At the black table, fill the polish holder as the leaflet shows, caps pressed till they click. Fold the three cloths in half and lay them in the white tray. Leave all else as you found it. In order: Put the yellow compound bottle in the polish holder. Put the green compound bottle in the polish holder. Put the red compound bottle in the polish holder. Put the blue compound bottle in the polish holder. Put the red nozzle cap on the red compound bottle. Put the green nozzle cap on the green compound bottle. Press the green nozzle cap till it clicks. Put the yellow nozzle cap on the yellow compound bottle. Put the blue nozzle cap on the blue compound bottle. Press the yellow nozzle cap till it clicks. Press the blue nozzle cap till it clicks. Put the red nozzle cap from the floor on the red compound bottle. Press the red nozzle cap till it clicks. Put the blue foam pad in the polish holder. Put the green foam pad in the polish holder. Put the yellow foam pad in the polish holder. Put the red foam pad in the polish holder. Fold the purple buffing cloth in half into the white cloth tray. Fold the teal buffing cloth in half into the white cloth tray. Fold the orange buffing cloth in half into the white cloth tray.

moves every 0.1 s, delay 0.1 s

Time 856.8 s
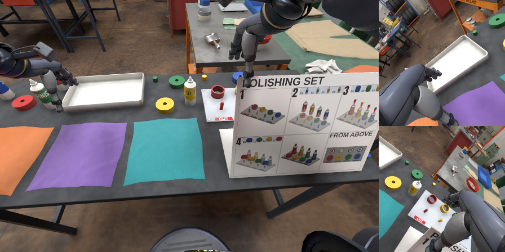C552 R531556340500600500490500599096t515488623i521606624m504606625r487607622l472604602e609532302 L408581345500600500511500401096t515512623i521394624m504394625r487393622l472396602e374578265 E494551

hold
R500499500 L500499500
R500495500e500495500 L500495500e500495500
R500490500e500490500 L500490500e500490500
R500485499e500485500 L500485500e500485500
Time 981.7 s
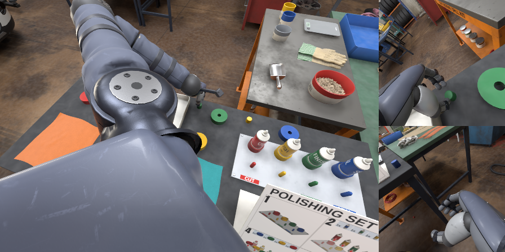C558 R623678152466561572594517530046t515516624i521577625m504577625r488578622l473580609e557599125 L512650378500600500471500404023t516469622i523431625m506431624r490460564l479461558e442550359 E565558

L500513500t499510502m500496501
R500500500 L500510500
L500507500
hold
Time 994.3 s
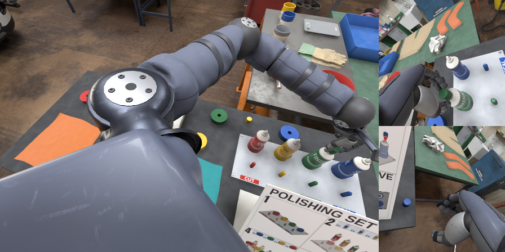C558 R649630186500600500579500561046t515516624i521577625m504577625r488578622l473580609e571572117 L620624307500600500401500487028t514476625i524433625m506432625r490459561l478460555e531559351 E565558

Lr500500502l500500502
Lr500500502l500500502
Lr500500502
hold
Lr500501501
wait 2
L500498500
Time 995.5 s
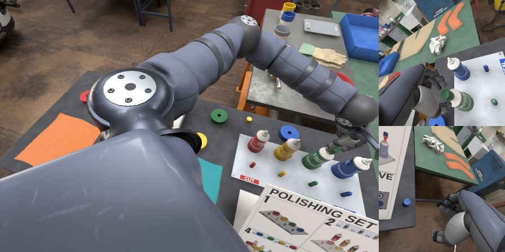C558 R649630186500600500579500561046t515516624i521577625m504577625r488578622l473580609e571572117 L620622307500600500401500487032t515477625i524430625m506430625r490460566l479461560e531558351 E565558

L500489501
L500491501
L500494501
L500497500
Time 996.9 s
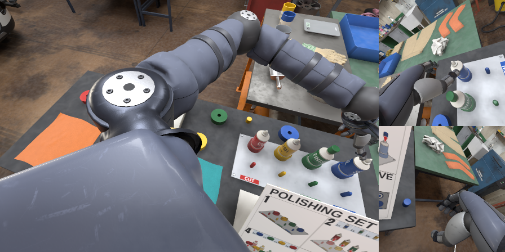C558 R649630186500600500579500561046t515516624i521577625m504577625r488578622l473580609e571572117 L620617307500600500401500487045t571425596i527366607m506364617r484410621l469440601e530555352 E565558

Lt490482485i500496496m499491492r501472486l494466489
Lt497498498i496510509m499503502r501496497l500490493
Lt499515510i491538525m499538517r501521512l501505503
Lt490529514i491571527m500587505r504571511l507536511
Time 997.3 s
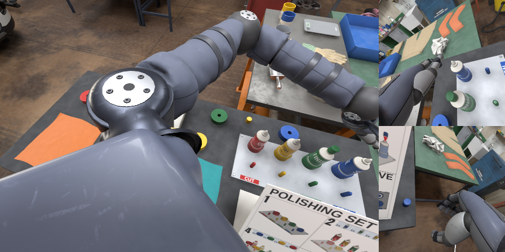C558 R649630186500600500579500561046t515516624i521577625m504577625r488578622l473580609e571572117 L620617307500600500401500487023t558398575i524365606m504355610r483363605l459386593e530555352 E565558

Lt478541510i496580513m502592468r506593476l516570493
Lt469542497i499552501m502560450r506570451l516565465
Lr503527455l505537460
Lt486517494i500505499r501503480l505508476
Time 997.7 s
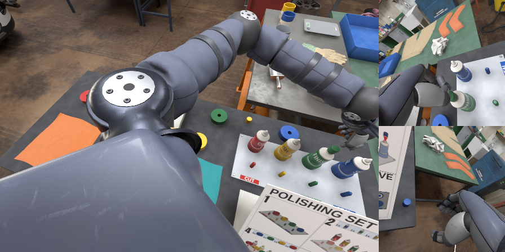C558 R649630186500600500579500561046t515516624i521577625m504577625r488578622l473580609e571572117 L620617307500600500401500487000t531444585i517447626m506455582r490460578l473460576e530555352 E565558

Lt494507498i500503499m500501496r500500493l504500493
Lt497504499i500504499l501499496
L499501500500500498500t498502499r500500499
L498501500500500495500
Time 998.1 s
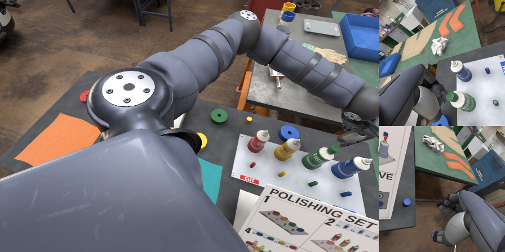C558 R649630186500600500579500561046t515516624i521577625m504577625r488578622l473580609e571572117 L620617307501600500401500487000t522455581i517451625m506457574r490460566l478461561e530555352 E565558

L497502501499500492500l500500499
L496502501498500490500
L496503500498500488500e486510508
L495504500498500487500
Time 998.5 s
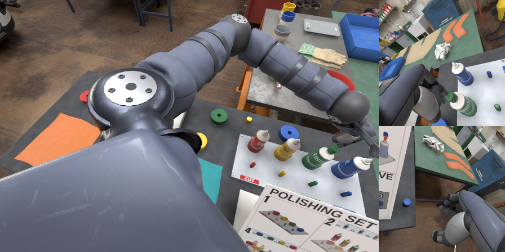C558 R649630186500600500579500561046t515516624i521577625m504577625r488578622l473580609e571572117 L619618307513599498402513486000t521456580i517452625m506457574r490460566l478461560e526558354 E565558

L495504500499500488500
L496503500499500489500
L497502499499500491500
L498502500499500494500
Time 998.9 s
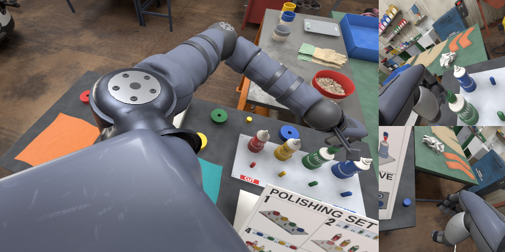C558 R649630186500600500579500561046t515516624i521577625m504577625r488578622l473580609e571572117 L618619307530595496405529486000t521456580i517452625m506457574r490460566l478461560e520564357 E565558

L499502500499500497500
hold
hold
hold
hold
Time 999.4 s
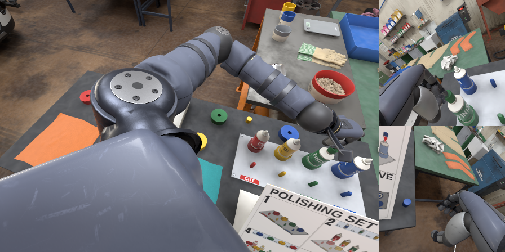C558 R649630186500600500579500561046t515516624i521577625m504577625r488578622l473580609e571572117 L618619307534594495407533486000t521456580i517452625m506457574r490460566l478461560e517567358 E565558

L501500501
L502501501
L502501501
L501502501
hold
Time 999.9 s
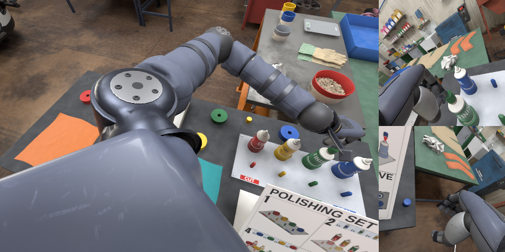C558 R649630186500600500579500561046t515516624i521577625m504577625r488578622l473580609e571572117 L618620307534594495407533486000t521456580i517452625m506457574r490460566l478461560e518567357 E565558

L500502500
L500503500
L500504500
L500505500
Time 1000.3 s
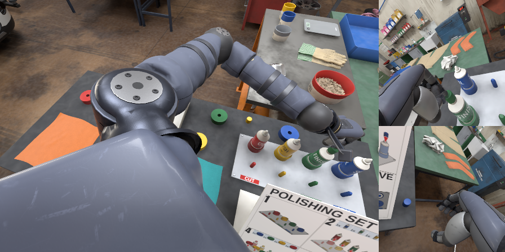C558 R649630186500600500579500561046t515516624i521577625m504577625r488578622l473580609e572572117 L619620307534594495407533486000t521456580i517452625m506457574r490460566l478461560e518568357 E565558

Li500501500
L500506500
L500507500
L500508500
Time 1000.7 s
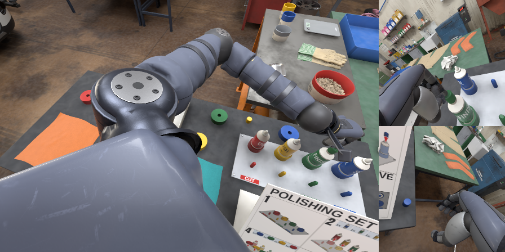C558 R649630186500600500579500561046t515516624i521577625m504577625r488578622l473580609e572572117 L619620307535594496407534486000t521456580i517451625m506457574r490460566l478461560e518568357 E565558

L499509500
L499510500i500502499
hold
L500512500i501503499
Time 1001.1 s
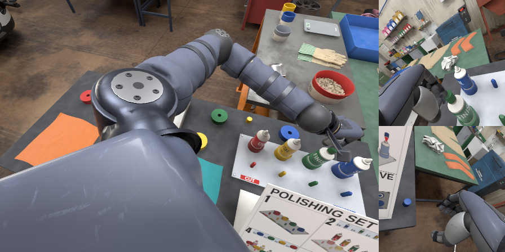C558 R649630186500600500579500561046t515516624i521577625m504577625r488578622l473580609e572572118 L619620308535594496407534486000t521456580i517451625m506457574r490460566l478461560e518568357 E565558

Li500503499
L499514500
Li501503499
L499516500
hold
L502501501500500501500i500503499
L501501500
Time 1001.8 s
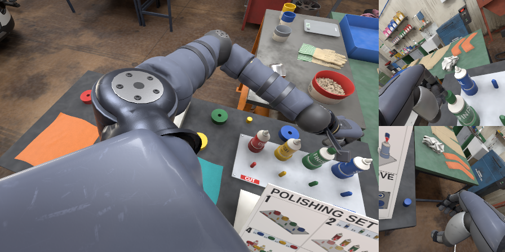C558 R649630186500600500579500561046t515516624i521577625m504577625r488578622l473580609e572572118 L619620308536593496407535486000t521456580i518452625m506457574r490460566l478461560e518569357 E565558

L502502500500500501500i500502499
Li500499500
hold
hold
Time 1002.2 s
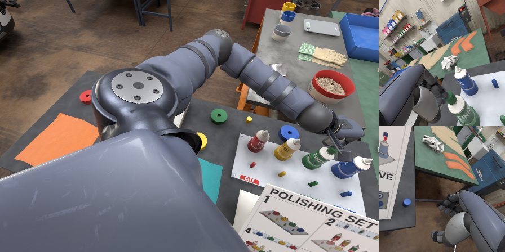C558 R649630186500600500579500561046t515516624i521577625m504577625r488578622l473580609e572572117 L619620308535594496407534486000t521456580i518455624m506457574r490460566l478461560e518569357 E565558

L499496499500500501500
L498489499i500499500
L498480501500500501500
L496476504500499502500i500499500
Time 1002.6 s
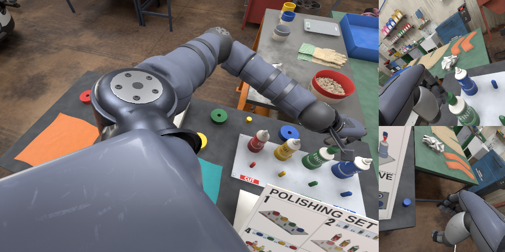C558 R649630186500600500579500561046t515516624i521577625m504577625r488578622l473580609e571572117 L618618307534594496407533486000t521456580i518455623m506457574r490460566l478461560e517567357 E565558

L489479511500498505500i499497501
L482485517501496508500e490477509
L478491521501495511500i500498501
L477494522500495512500
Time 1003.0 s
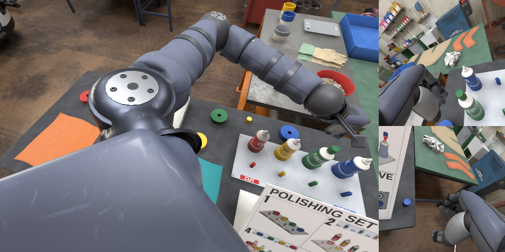C558 R649630186500600500579500561046t515516624i521577625m504577625r488578622l473580609e571572117 L612610313526597498405525482000t521456580i517454624m506457574r490460566l478461560e515560360 E565558

L477495522500495512500i500498501
L477495522501495511500
L478496520501495510500
L481496518500495509500
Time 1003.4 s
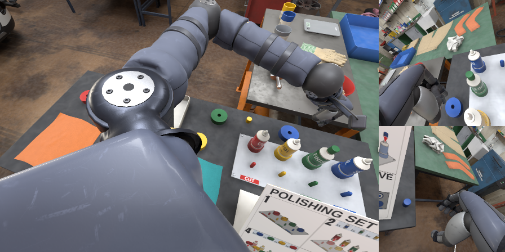C558 R649630186500600500579500561046t515516624i521577625m504577625r488578622l473580609e571572117 L602608322509600499404509474000t521456580i518453624m506457574r490460566l478461560e509553363 E565558

L486497514500496508500
L490498510500498506500
L495499505501499503500
hold
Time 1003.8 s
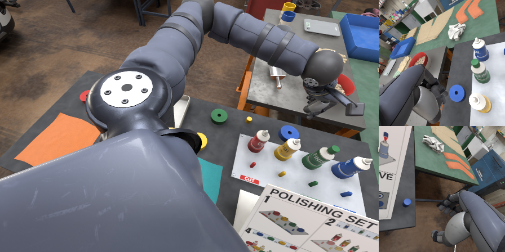C558 R649630186500600500579500561046t515516624i521577625m504577625r488578622l473580609e571572117 L596607328499600500405499470000t521456580i518453624m506457574r490460566l478461560e505551365 E565558

L499500500500500500500
hold
L500500500
Lt500500508i499491502m500500504
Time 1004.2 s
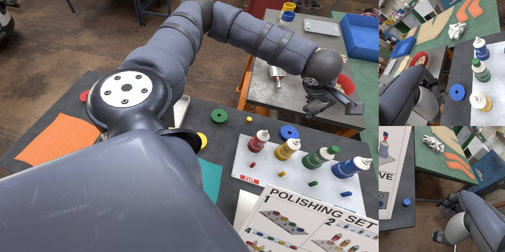C558 R649630186500600500579500561046t515516624i521577625m504577625r488578622l473580609e571572117 L595607328499600500405499470000t521456580i518453624m506457574r490460566l478461560e504551365 E565558

Lt498508529i499472505m499495522
Lt496532543i503454503m499472544l501500500
Lt495551533i505453498m500448543
Lt497545514i504473497m501449526
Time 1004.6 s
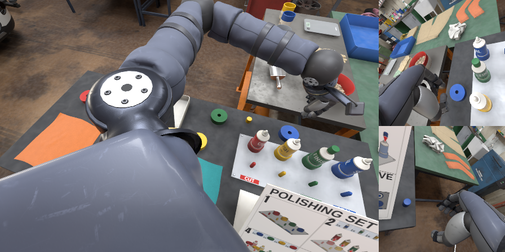C558 R649630186500600500579500561046t515516624i521577625m504577625r488578622l473580609e571572117 L595607328499600500405499470028t518473618i518417629m505443610r490460566l478461560e504551365 E565558

Lt498528500i504484496m501464507
Lm501483501
hold
Lm500497500
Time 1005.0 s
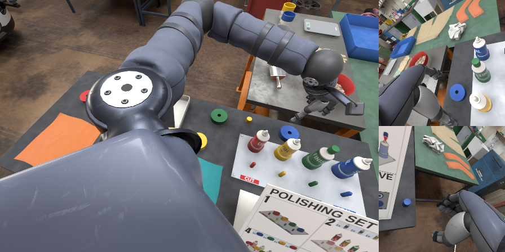C558 R649630186500600500579500561046t515516624i521577625m504577625r488578622l473580609e571572117 L595607328499600500405499470096t515511623i523395625m506395626r490460566l478461560e505551365 E565558

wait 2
Rt500496501i500504501m500502501r500499500
Rt500488502i501512502m500509502r500485494l501493500
Rt500479500i502522500m501519501r501467476l504474492
Rt500477498i502522498m502524500r502466457l507459471
Rt500484497m502519499r502480455l505469456
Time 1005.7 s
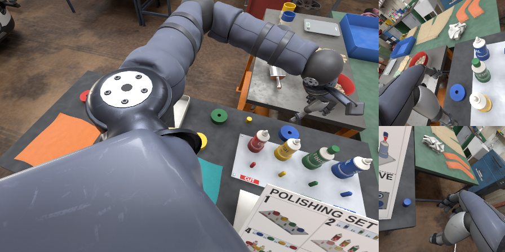C558 R649630186500600500579500561070t515504626i522591627m504587627r488560613l474569608e571572117 L595607328499600500405499470096t515512623i523395625m506394626r490460566l478461560e505551365 E565558

Ri501507498r501495470l502487462
Rl500499482
Rl500501493
Rt500504501i500493501m500497499r500500499 L499500501t500492502i500505501m500504500
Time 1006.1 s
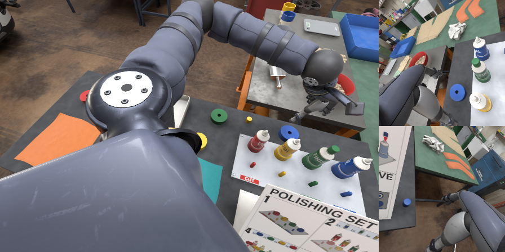C558 R649630186500600500579500561096t515488623i523606624m506606626r490540567l479538563e571572117 L595607328499600500405499470096t515512623i523395625m506394626r490460566l478461560e505551365 E565558

R500501502500499500500t500511501i500485501m500489499 L497501504t500484502i500512501m500512500
R500501504500497500500t500512501i500486501m500489500 L493502507t500485501i500511500e493496502
R499501506501495501500t500512500i500488500m500487500 L489502511500499500500t500490500i500507499m500511500
R499501507501494501500t500511500i500488500m500488500 L486502515t500492499i500508499m500511499
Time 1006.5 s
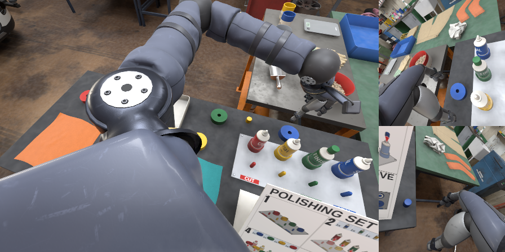C558 R649630187500600500578500563081t515498625i523592625m506596625r490540566l479539560e572573118 L594607329499600500405499470077t515498625i523407626m506404626r490460566l478461560e503550366 E565558

R500502509501493501500t500512500i500489500m500488500 L483503519500499500500t500490500i500511500m500512500
R500502511501492501500t500512500i500488500m500488500 L481504520500499500500t500489500i500511500m500512500
R500502511501492501500t500511500i500495500m500488500 L481504521500499500500t500489500i500512500m500512500
R499503510500492501500t500508500i500495500m500495500 L481505521500499500500t500499500i500501500m500501500
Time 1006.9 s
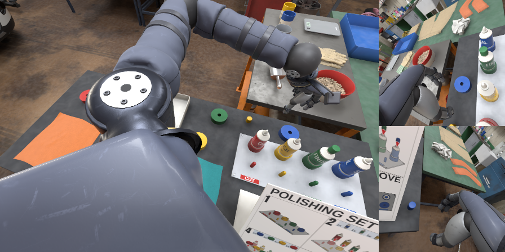C558 R649631191498600502571500571052t515512625i523578626m506581625r490540566l479539560e573576120 L587608337499600500405499468054t515487625i523418626m506418626r490460566l478461560e493550368 E565558

R500503510501492501500t500502500m500496500 L481505521500499500500t501494499i500503499m500503499r500500498l501499498
R500502511501492502500t500499500i500499500m500499500 L481504520500499500500t500497500i500504500m500504500r500500499l501500500
R500502510501492502500t501506499i500496499m500495499r500500499l500500499 L481503520500499500500i500504500m500504500
R500502510501492501500t500502500i500499500m500499500r500500499 L481504521500499500500r500500501l500500501
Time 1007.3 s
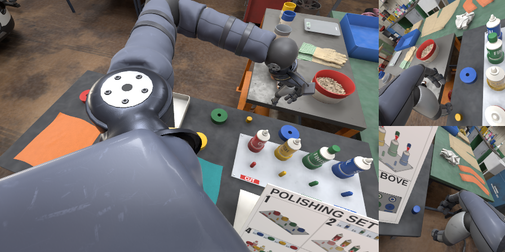C558 R648632195496600502562501579041t515518625i523574626m506574625r490540566l479539560e576580124 L579610346499600500406499467041t515480624i523424625m506424625r490460565l479461559e481551368 E565558

R500503510501492501500t501507499i500496499m500497499 L482506520500499500500t500497500i500501500m500501500
R499502511501492501500t500499500i500501500m500501500r500500501 L482509519500499500500t500500499e480498498
R499503510501493501500r500500501 L485515516500499500500t500501500
R500503511501492501500 L489520512
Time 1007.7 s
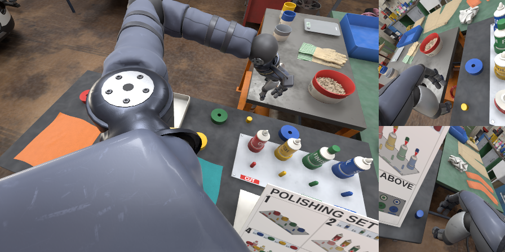C558 R648633200493600503551501586032t515523624i523571625m506572624r490540566l478539559e578583128 L571613354499600500406500465036t515478624i523427625m506427625r490460566l479461560e471551368 E565558

R500505511501492501500 L494525506
R499506511501492501500 L498528503
R498508511501493501500 L500529501
R498509510500494501500 L500528500
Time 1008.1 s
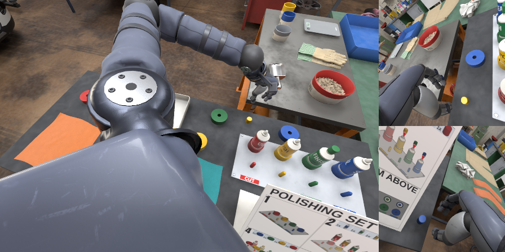C558 R648636204492600504541500591036t515521624i523572625m506573625r490540566l478539559e581587133 L568623358500600500406499465038t515480625i523427625m506427625r490460566l479461560e469553368 E565558

R496510508500496501500 L500527499
R496512505 L500527499
R496512504500499500500 L500526500
R496511503 L500523500
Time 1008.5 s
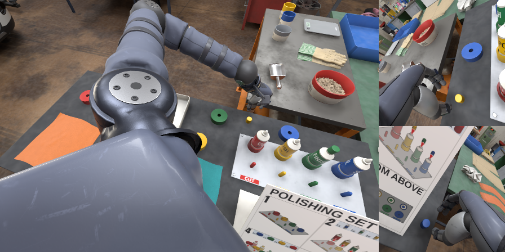C558 R646640208490599503535500594036t515521624i523572625m506573625r490540566l478539559e582590136 L568635358500600500406499465038t515480625i523427625m506427625r490460566l479461560e472557368 E565558

R497508502 L500517500e507504500
R498506501 L500512500e505502500
R498503501 L500506500e502501500
hold
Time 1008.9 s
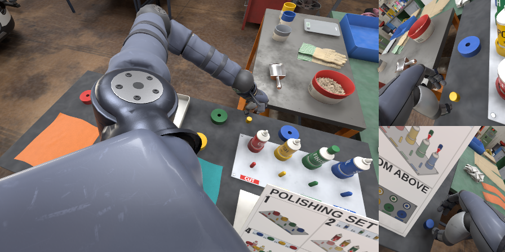C558 R645644209490599503535500594036t515521624i523572625m506573625r490540566l478539559e581591137 L568644358500600500406500465038t515480625i523427625m506427625r490460566l479461560e475559368 E565558

hold
hold
R500502500 L500502500
R500505500 L500506500
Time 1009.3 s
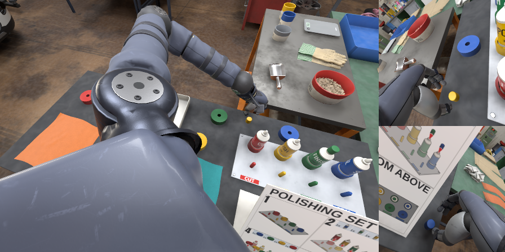C558 R645644209490599503535500594036t515521624i523572625m506573625r490540566l478539559e581591137 L568644358500600500406500465038t515480625i523427625m506427625r490460566l479461560e475559368 E565558

R499509500 L500510500
R499512500 L501512500
R498515500 L501514500
R498515500501500500500 L501515501
